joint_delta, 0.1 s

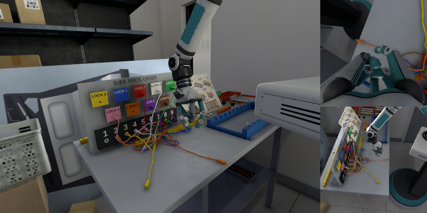R joints -30 38 107 9 54 27, 417 245 138, -35 -5 -94, 93 -8 -35, 25, tips 0 16 122, 15 -5 147, -15 -21 75, 13 -15 97, -15 -5 146. Torso joints 765. Base. Camera -130 504 386, 94 -23 -27, -26 -96 -7

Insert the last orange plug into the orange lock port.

R504540472463569392507t500511481i500501500m502503515r499498496l500500500
